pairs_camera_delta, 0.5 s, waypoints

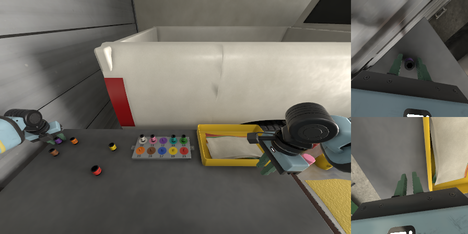R 295 173 395, 0 77 64, 0 -64 77, 15. L -625 122 623, -17 57 80, 82 -37 44, 36. Base. Head 0 40. Camera 514, 0 -77 -64

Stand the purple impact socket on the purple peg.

R: position x=+0 y=+0 z=+0 | L: rotation rx=+0.0 ry=-0.3 rz=-0.2 grip=-22 | base forward=+0 left=+0 turn_left=+0.0 | head pan=-0.1 tilt=+0.0
